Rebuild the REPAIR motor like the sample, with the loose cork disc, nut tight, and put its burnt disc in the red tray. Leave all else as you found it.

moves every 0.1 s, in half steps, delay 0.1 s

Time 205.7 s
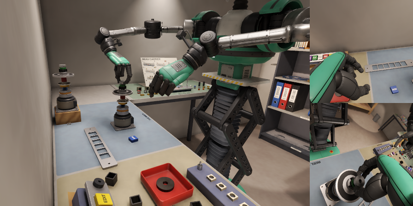C518 R463543465500600501577501436022t515527624i524564625m506565625r490541557l478541552e495479542 L504539401467587536573500568019t515477624i515429626m506457574r490459566l479461559e615482366

R499498502500614500500t502515496e521472607
R499498502498608501500
R501498502498596501500r499501499e519450559
R501500502499584502500
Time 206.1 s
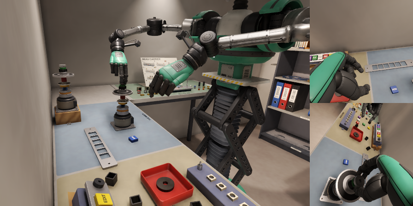C518 R463543465500600500510500401022t515527624i524564625m505565625r490541557l478542551e498473560 L504539401467587536573500568019t515477624i515429626m506457574r490459566l479461559e615482366

R499500502501576502500e512436509
R501500502500570500500
R501500502500566500500e505468497
R501500502502568501500e501502504
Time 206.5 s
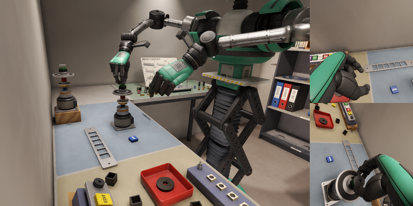C518 R463543465500600500460500409022t515528624i524564625m505565625r490542556l478542550e500463560 L504539401467587536573500568019t515477624i515429626m506457574r490459566l479461559e615482366

R501500502502576501500e495530503
R501500502501588502500e488546492
R499500504501600502500
R499500504502608501500
